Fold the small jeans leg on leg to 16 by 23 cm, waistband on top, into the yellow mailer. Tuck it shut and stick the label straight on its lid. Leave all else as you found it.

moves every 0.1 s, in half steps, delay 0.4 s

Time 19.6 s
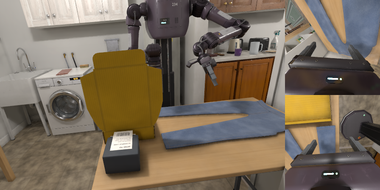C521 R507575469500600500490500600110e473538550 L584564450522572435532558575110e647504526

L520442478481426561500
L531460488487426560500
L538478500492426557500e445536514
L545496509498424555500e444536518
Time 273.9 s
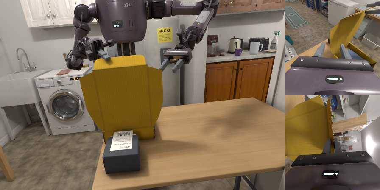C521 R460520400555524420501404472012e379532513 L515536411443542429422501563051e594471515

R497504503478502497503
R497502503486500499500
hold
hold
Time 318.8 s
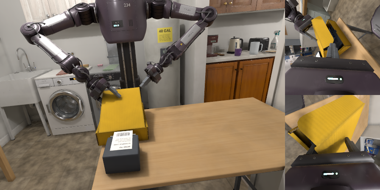C521 R451580444569572491568431477083e348485479 L485570471428558461542580543000e592482514

L453496499
L449498498
L451498498
L469498499
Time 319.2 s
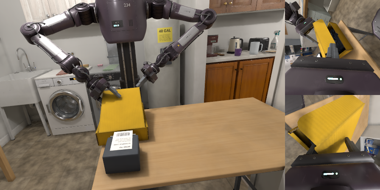C521 R451580444569572491569431477083e348485479 L479569472428558461541580543000e590486511

hold
hold
hold
hold
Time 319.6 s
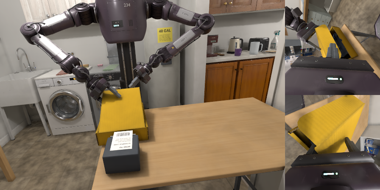C521 R451580444569572491569431477083e348485479 L468569471428558461541580543000e585493504

hold
hold
hold
L502504500491506494500e497498489
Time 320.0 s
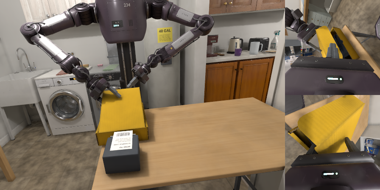C521 R451580444569572491568431477083e348485479 L467569471428558461541580543000e584494503

L502506499484512490500
L502506499480514489500
L502508499480516489500
L502510499482516489500
L503508497482514489500
L501508496482514489500
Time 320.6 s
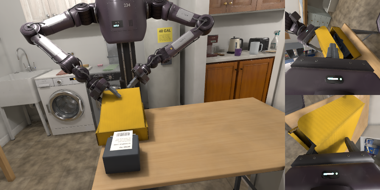C521 R451580444569572491568431477083e348485479 L467570470429558460547581534000e583494502

L501508496482514491500
L503510495482514491500
L503510495482516489500
L502508492482516489500
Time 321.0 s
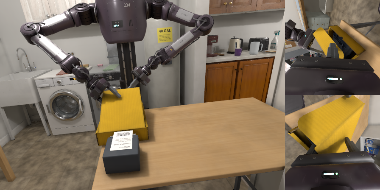C521 R451580444569572491568431477083e348485479 L467572469429559460557580517000e583494500

L502506492482514489500
L502504492
L502502490496502499500
L502502490
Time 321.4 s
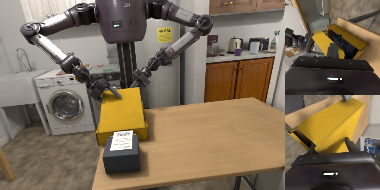C521 R451580444569572491568431477083e348485479 L468574468429558461564577498000e582494499

L500500490
R501500504 L501500488
L501500488
R501500504498498500500
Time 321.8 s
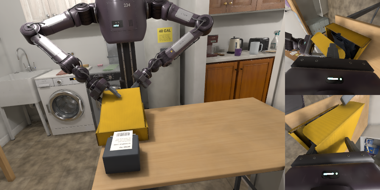C521 R451580444569571490568431477083e348485479 L468575466429558461566574490000e581494498

hold
hold
R491500504
R479500503
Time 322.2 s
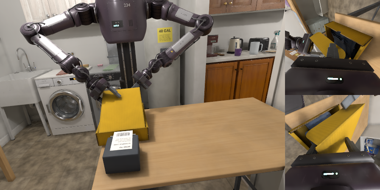C521 R451580444569571490568431477083e348485479 L468576463429558461566574490000e581494497

R473500501
R471500499
R473500500
R474500498
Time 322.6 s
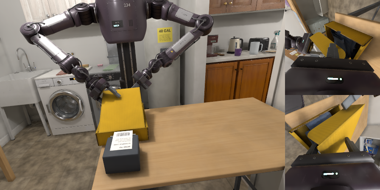C521 R450579444570571490568430478084e348485480 L468576463429558461566574490000e581494497

R474500498
R474500498
R474500498
R475500500
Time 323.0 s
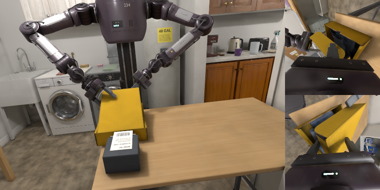C521 R444579443570571490568430478084e346483482 L468576463429558461566574490000e581494497

R480498499
hold
hold
R501498502500500502500
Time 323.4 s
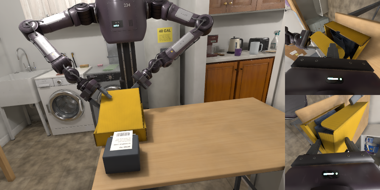C521 R438580443570571490568430478083e344481485 L468576463429558460566574490000e581494497

R498498501498498508500 L502502500
R496498501494496515500 L502506500
R498500501493496519500 L500510498
R498500501493496521500 L500512498
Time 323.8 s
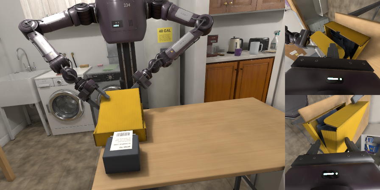C521 R436580443569571490568430478083e343480486 L468576463429558460566574490000e581494497

R498500501493496521500 L500510498
R498500501493496519500 L500510500
R498502501494496515500 L500510500
R498502501493496511500 L500512500
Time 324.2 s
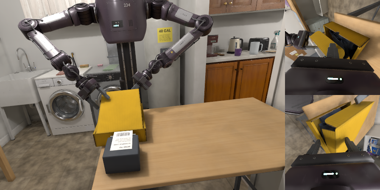C521 R435580442561578489576438482083e343480485 L468577463429558460566574490000e580494496

R498504501494496509500 L500512500
R499506504494498509500 L500512502
R499506504494498509500 L501514502
R499508504492498506500 L502514500
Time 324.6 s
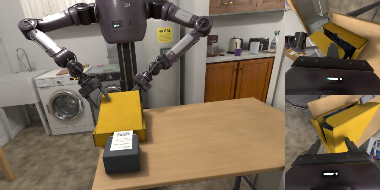C521 R435580442551585487584448488083e344479483 L468580462429558460566574490000e580496496

R499510504492498506500 L500514500
R499510506494498509500 L500514500
hold
R501502504500498502500
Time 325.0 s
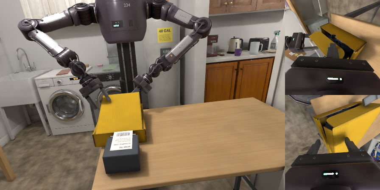C521 R434581442546587483588453492083e345480482 L468583462429558460566574490000e579497496

L500498502500500500500
hold
R501502504
R501504504 L500502500
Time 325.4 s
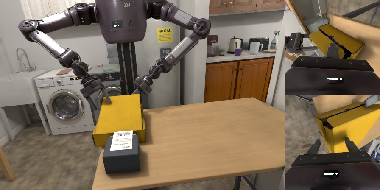C521 R434583443542588481590456495083e345481482 L468585462429558461566574490000e578499496

R501508504 L500506500
R500508506 L500508498
R501508504 L500508498
R501508504 L500508500
R500508502 L500506500
R500508502 L502506500
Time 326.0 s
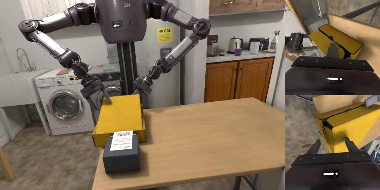C521 R434584443543588481590456495083e345481482 L468586462429558461566574490000e577499495

R500506502 L502506500
R500506502 L500506502
R500506502 L500506502
R500508502
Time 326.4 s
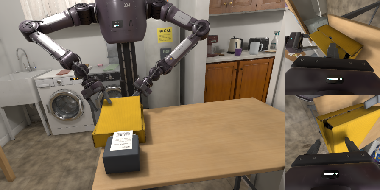C521 R434586443542588481590456495083e346482481 L468588462429558461566574490000e576500495

R500508502 L502504500
hold
hold
hold
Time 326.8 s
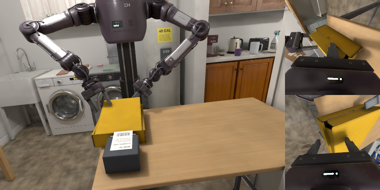C521 R434587444543588481590456495083e346483481 L468589462429558461566574490000e576501495

hold
L502496509
L502492517
R501500502 L503490519
L507490514
R501502502 L512488509
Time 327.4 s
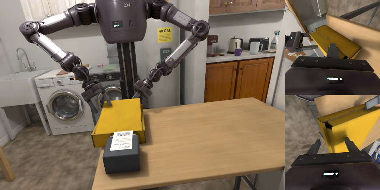C521 R434588444542588481590456495083e347483481 L468590462429558461566574490000e576501495

R501504502 L515484506
R501508504 L517482504
R501508504 L522482503
R501510504 L524480502
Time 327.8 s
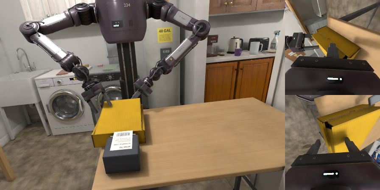C521 R434588444542588481590456495083e347483481 L469588465429558460566574490000e577500497

R500512502 L528476503e520470509
R500512502 L532474504e523466514
R499512504 L531474501e524472527
L518484502
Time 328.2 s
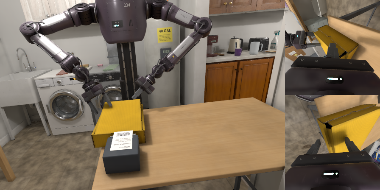C521 R434590444543588481590456495083e347484481 L473584465429558461566574490000e581496499

hold
L500498500
hold
hold
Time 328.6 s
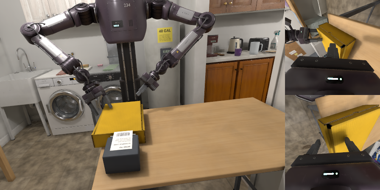C521 R434592444543588481590456495083e348485480 L480579465429558460566574490000e586490504

hold
R500502502
R500504502
R500506502
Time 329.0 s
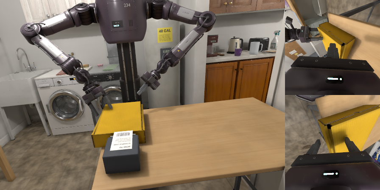C521 R434592444543588481590456495083e348485480 L480578465429558461566574490000e587489505

R500508502
R500508502
R500506502
R500506502
R500508502
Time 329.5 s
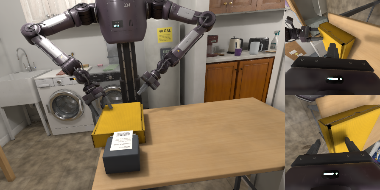C521 R434593444543588481590456495083e348486480 L480578465429558461566574490000e587489505

R500508502
R500506502
R500506502
R500506502
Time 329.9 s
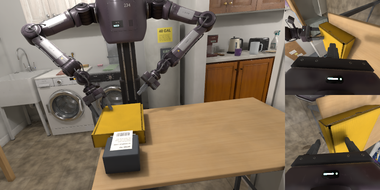C521 R434595444543588481590456495083e348486480 L480578465429558461566574490000e587489505

R500508502
R500508502
R500506502
R500506502
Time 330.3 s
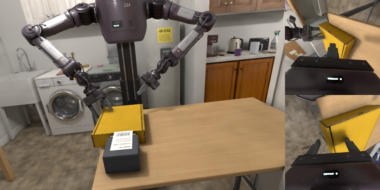C521 R434596444543588481590456495083e349487480 L480578465429558461566574490000e587489505

R500506502
hold
hold
R497498497501498502500 L516498469504492499500
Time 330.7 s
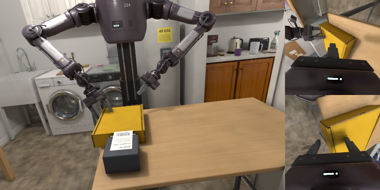C521 R434597444543588481589456495083e349488479 L480578465429558461566574490000e587489505

R496492493 L530494437511486499500
R498488485501498502500 L535492424511484499500
R502486482504496501500 L535492424511482499500
R503490478506494501500e515492475 L537492427511482499500
R506494475506492500500 L537492427511482499500
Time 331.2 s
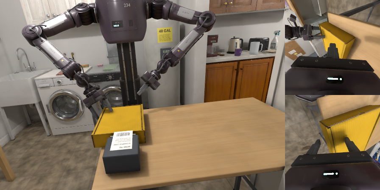C521 R434597444543588482589455496083e349488479 L482578463430559460567574493000e587489504

R506496468508490500500 L535492426511484499500
R508498461508490500500 L534492428511484497500
R509498455508492500500 L534492428511482497500e491488471
R511498449508492500500 L535492426511482499500e487490468
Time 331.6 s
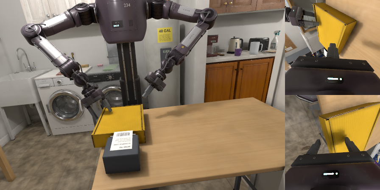C521 R434595440543589485590456497083e350486477 L489577446436563456567574508000e587485502

R510498443508490500500 L535492426511484499500e487492470
R513496441506490500500 L531492434511484499500e485494469
R509498465 L520494462
R502498490502500500500 L507496489502496499500
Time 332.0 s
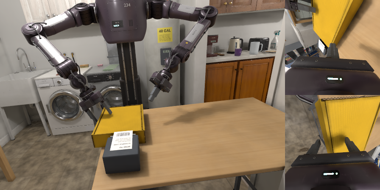C521 R435595431544590494590456500083e356487470 L497575429443568454566571523000e586483498

hold
hold
hold
hold
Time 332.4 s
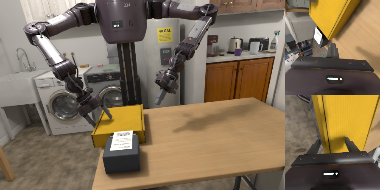C521 R438595420544590501589456504083e364487463 L504574415448572453564569535000e584481493

R500500500 L500502500
R498502500
hold
hold
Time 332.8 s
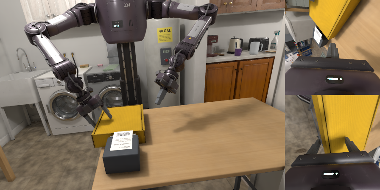C521 R438595420544590501590456503083e364487463 L504574416449572453564568536000e584481493

hold
hold
R509498504500498498500
R517496506
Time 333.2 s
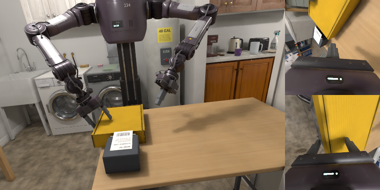C521 R437595420544590502590456503083e364488462 L504574415449572453564568536000e584481493

R521496507499500498500
R521498507
R521498507
R523498508
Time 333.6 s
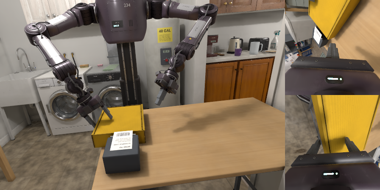C521 R439595420545589502589455504083e364488462 L504574415449572453564568536000e584481493

R523498508
R521498507
R521498507
R519498507
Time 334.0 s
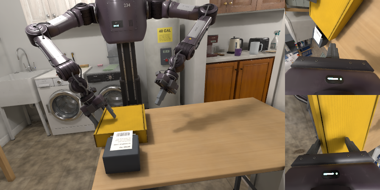C521 R443595421545589501589455503083e366489462 L504574415449572453564568536000e584481493

R519498507
R517498506
hold
R503498505
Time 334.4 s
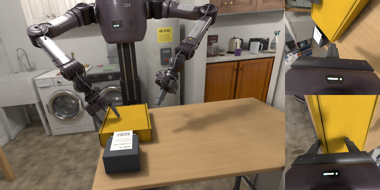C521 R447595422546589502589454504083e367490461 L504574415449572453564568536000e584481493

hold
hold
hold
hold
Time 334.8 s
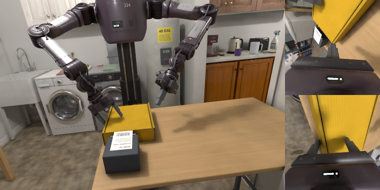C521 R450595423546589501589454504083e369490460 L504574415449572453564568536000e584481493

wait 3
R484490498500500492495
R468480494500500484489
R467478490501500480500 L498498501
R474480487501500478480
R482480481501500471500
R490478475502500466490
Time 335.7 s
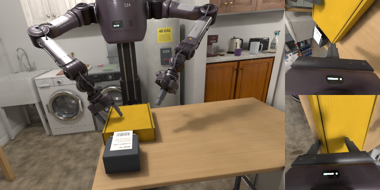C521 R449594423548588502588452504083e367490461 L504574415449572453564568536000e584481493

R494478468502500466500
R498476458501500463491
R502476451501500463500
R502476449500500467500
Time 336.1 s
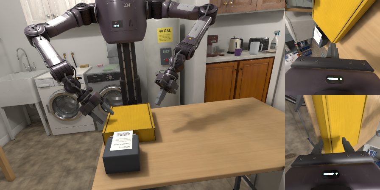C521 R444590420563578502578437503063e361489466 L504574415449572453564568536000e584481493

R503484470499500479500
R502494492500500492500
hold
L499498504
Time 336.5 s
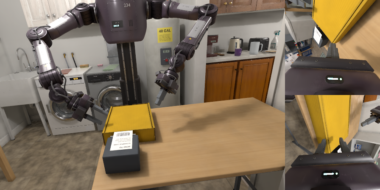C521 R443585410581558503558418502045e364493466 L504574415449572453564568536000e584481493

hold
hold
R500498502
hold
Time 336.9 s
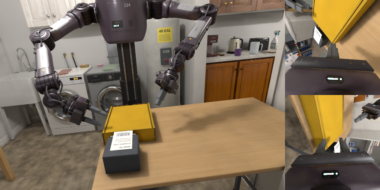C521 R443583406587550504550413502045e367496464 L504574415449572453564568536000e584481493

Re499502496 Le500506500
hold
Re494508499 L500496502e504510501
R500496502e492512500 Le503514503
Re491516502 Le505516503
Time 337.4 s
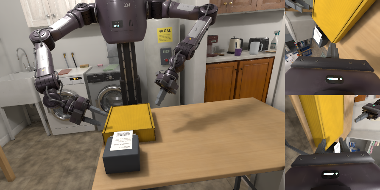C521 R443583406587550504550413502045e367495464 L504574415449572453564568536000e584481493

Re491514502 Le503514503
Re489516501 L501498502e505518503
Re489518501 Le505520505
Re489520503 Le505522505
